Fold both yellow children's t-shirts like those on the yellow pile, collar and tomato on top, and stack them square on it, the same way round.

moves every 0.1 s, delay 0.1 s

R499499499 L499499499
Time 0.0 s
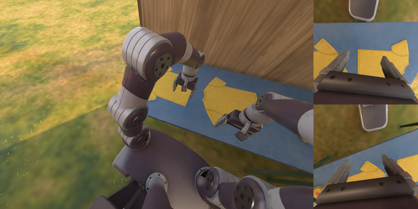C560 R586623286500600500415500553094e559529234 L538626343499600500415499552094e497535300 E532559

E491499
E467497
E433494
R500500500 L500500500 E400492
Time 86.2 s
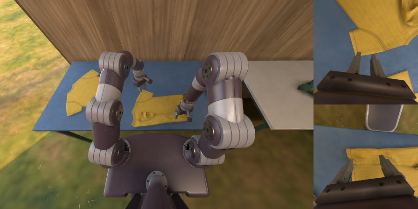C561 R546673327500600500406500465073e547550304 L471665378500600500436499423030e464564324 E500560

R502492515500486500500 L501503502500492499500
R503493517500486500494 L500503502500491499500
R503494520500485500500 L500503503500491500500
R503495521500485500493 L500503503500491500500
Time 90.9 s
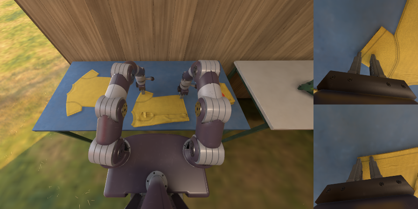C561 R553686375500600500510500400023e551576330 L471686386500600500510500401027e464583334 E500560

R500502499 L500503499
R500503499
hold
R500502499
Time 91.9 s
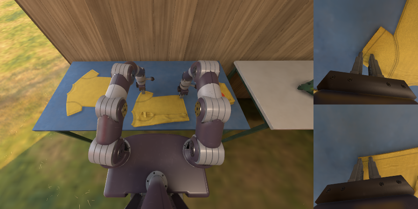C561 R553686376501600500510500400014e551576330 L471686386500600500510500401017e465583334 E500560

R500502496500500500497 L500502496499500500495
R500502496 L500502495
R500502497500499500497 L500502496500500500497
R500502496 L500502496
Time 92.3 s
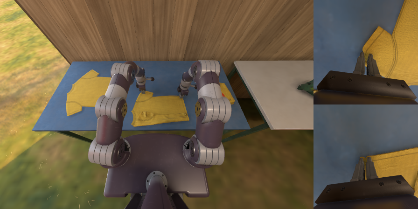C561 R554686375501600500510500400006e551575330 L471686385500600500510500401008e465582334 E500560

R500502496500500500497 L500503496500500501497
R500502496 L500502495
R500503496 L500502495499500500500
R500503495
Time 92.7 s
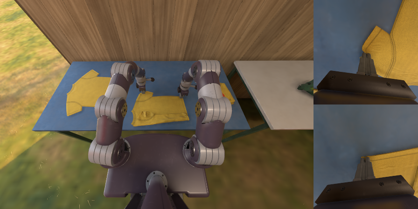C561 R554686374501600501510501401002e551575329 L471686384500600501510501401001e465582333 E500560

R500502495 L500503496
L500503496
R500503497
hold
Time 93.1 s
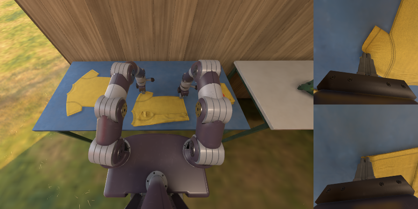C561 R554686374501600501510501401002e551575329 L471686384500600500510500401001e465581333 E500560

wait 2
R500500497 L500498496
R500497496499500501500 L500493495
R500494497 L500488496
R500492497 L500485497
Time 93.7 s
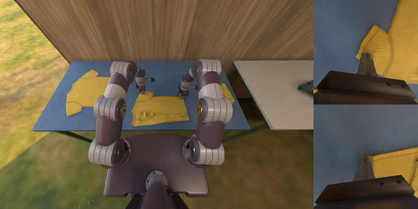C561 R554684372500600500510500401002e552573328 L471683382500600500510500401001e465579332 E500560

R500492497 L500486496
R500493497499500500500 L500488497
hold
hold
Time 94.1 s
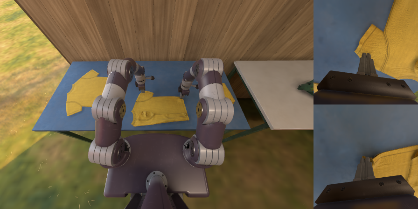C561 R554682372500600499510499401002e552572328 L471679382500600500510500401001e465575331 E500560

R500499499 L499499499
hold
hold
hold
L501501500500499500537
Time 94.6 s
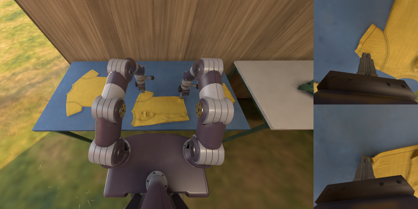C561 R554682372500600499510499401002e552572327 L471679382500600500510500401001e465575330 E500560

L502503500
L502504500
L501504500
L500505499
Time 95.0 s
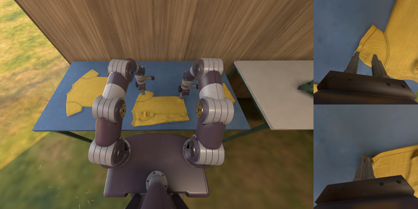C561 R554682372500600499510499401002e552572327 L472681382500600499511500401038e465577331 E500560

L500506499
L500506499
L500506500
L500505500
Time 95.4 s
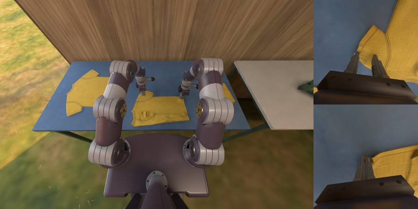C561 R554682372500600499510499401002e552572327 L472683382500600499511499401038e465579332 E500560

L499504499
L499503498
hold
hold
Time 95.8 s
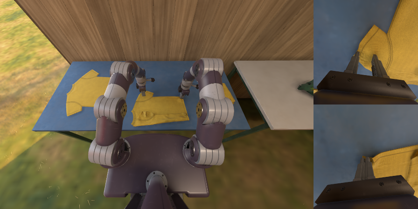C561 R554682372500600499510499401002e552572327 L472685382500600500511500401038e465580332 E500560

L500499499
hold
L500500499
L500502499
L500502499
L500502499
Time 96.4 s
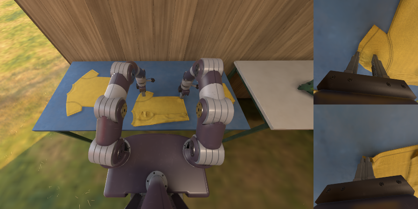C561 R554682372500600499510499401002e552572327 L472686382500600500511500401038e465581332 E500560

L500503499
L500502499
hold
hold
hold
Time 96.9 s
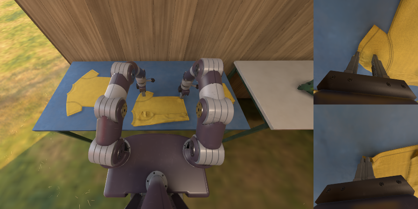C561 R554682372500600499510499401002e552572328 L472686382500600500511500401038e465581333 E500560

L500502499500500500493
L500502498
L500502498500500500496
L500502497
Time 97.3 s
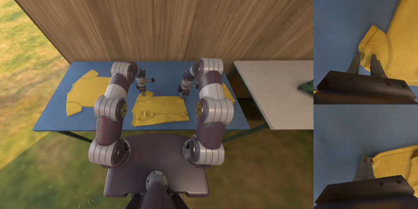C561 R554682372500600499510499401002e552572328 L472686382500600500511500401027e465581333 E500560

L499502497500500500495
hold
L499502497499500500495
hold
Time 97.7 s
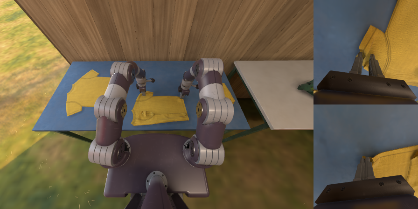C561 R554682372500600499510499401002e552572328 L472686382500600500511500401017e465580333 E500560

L500502497500500500495
hold
L500502497500500500496
L499502496
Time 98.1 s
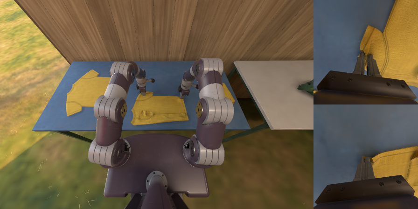C561 R554682372500600499510499401002e552572328 L472686381500600500511500401008e465580332 E500560

L499503496499500500497
hold
L500502497
hold
L499502497
